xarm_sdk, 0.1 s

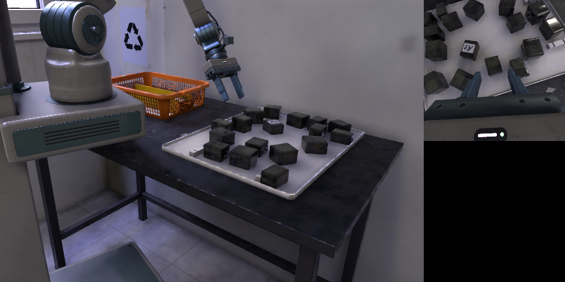R 499 -50 107, 3 -63 -78, -100 -5 0, 52. Base. Camera -158 -853 379, 54 75 -38, 82 -58 3
arm.set_servo_cartesian([499.4, -50.2, 106.6, -179.8, -39.1, -87.5])
arm.set_gripper_position(405)
base.move(0.0, 0.0, 0.0)

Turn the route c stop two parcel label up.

arm.set_servo_cartesian([503.7, -83.4, 83.8, -180.1, -44.5, -76.8])
base.move(-0.1, 0.0, 0.0)
